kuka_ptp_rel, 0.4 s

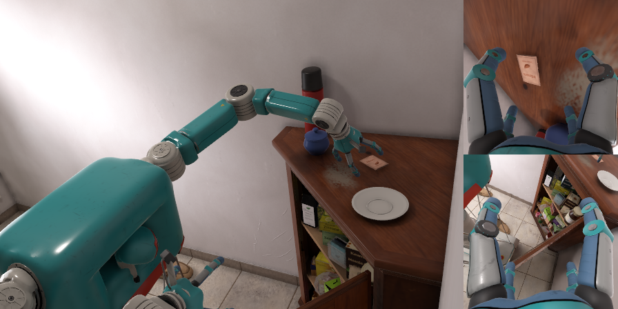R joints 56 43 -23 119 105 -78 97, 369 -61 504, -12 81 -57, 91 -13 -38, 126, tips 0 -73 123, 72 0 123, 0 72 123, -72 0 123. L joints 85 89 -81 85 -106 77 -70, 531 605 449, 30 43 -85, 11 -90 -41, 118, tips 0 66 123, 66 0 123, 0 -65 123, -66 0 123. Torso joints 386. Camera 792 -509 1153, -47 73 -50, 87 46 -16

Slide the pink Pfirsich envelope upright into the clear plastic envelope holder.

R: PTP_REL {A1 0.08, A2 -0.03, A3 -0.02, A4 -0.06, A5 0.00, A6 -0.02, A7 0.03}
L: PTP_REL {A1 -1.38, A2 -2.08, A3 1.08, A4 -7.19, A5 0.65, A6 -2.77, A7 -0.03}
